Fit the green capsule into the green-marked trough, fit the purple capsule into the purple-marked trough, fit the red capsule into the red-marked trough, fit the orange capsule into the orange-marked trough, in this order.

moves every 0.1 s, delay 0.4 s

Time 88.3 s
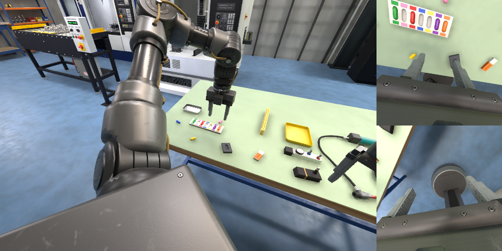C538 R584576282500600500543500410110e568482219 L532601390500600500590500456060e476510371

done
